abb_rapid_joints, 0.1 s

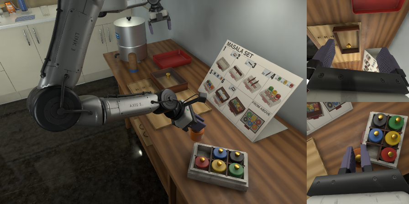R joints -35 33 -14 115 -24 -36 -121, 282 -321 149, 74 -7 -67, -10 -99 -1, 15. L joints -25 40 6 131 43 -92 114, 277 356 269, 12 -12 -99, 99 3 12, 94. Torso joints 636. Base. Camera 61 -848 689, 9 79 -61, 98 -16 -6
T_ROB_R: MoveAbsJ [-35.2,33.0,-14.2,114.9,-23.6,-35.7,-121.4], vmax, fine, tool0;
T_ROB_R: g_MoveTo 14.9;
T_ROB_L: MoveAbsJ [-25.1,40.0,5.9,131.2,43.0,-91.7,113.6], vmax, fine, tool0;
T_ROB_L: g_MoveTo 94.0;
Set_torso [636.3];
Set_base [0.0,0.0,0.0];

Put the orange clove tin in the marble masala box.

T_ROB_R: MoveAbsJ [-33.2,32.5,-11.6,110.7,-22.8,-35.6,-119.0], vmax, fine, tool0;
T_ROB_R: g_MoveTo 0.0;
T_ROB_L: MoveAbsJ [-25.2,40.1,5.9,131.2,43.0,-91.7,113.6], vmax, fine, tool0;
Set_base [0.1,0.0,0.0];
